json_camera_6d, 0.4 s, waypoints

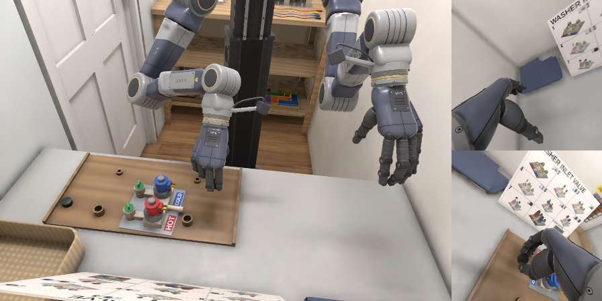R -22 74 748, -3 75 66, -18 65 -74, 18, tips 15 28 124, 25 61 126, 6 62 125, -9 40 58, -21 39 53. L 283 14 602, -5 75 65, -14 -65 74, 96, tips 15 12 123, 21 -106 124, 4 -106 125, -13 -107 122, -28 -104 102. Base. Camera 657, 4 -74 -67
{"right": {"position": [-0.022, 0.074, 0.748], "rotation": [0.984, 0.144, -0.110, -0.177, 0.650, -0.739], "gripper": 0.018, "thumb": [0.015, 0.028, 0.124], "index": [0.025, 0.061, 0.126], "middle": [0.006, 0.062, 0.125], "ring": [-0.009, 0.040, 0.058], "little": [-0.021, 0.039, 0.053]}, "left": {"position": [0.283, 0.014, 0.602], "rotation": [-0.988, 0.056, -0.143, -0.145, -0.654, 0.743], "gripper": 0.096, "thumb": [0.015, 0.012, 0.123], "index": [0.021, -0.106, 0.124], "middle": [0.004, -0.106, 0.125], "ring": [-0.013, -0.107, 0.122], "little": [-0.028, -0.104, 0.102]}, "base": [0.000, 0.000, 0.000]}

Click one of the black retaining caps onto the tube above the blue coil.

{"right": {"position": [-0.109, 0.051, 0.743], "rotation": [0.983, 0.145, -0.109, -0.178, 0.653, -0.736], "gripper": 0.003, "thumb": [0.018, 0.051, 0.117], "index": [0.022, 0.048, 0.122], "middle": [0.005, 0.053, 0.121], "ring": [-0.010, 0.041, 0.057], "little": [-0.021, 0.041, 0.052]}, "left": {"position": [0.282, 0.014, 0.602], "rotation": [-0.988, 0.057, -0.142, -0.145, -0.654, 0.743], "gripper": 0.096, "thumb": [0.015, 0.012, 0.123], "index": [0.021, -0.106, 0.124], "middle": [0.004, -0.106, 0.125], "ring": [-0.013, -0.107, 0.122], "little": [-0.028, -0.104, 0.102]}, "base": [0.000, 0.000, 0.000]}
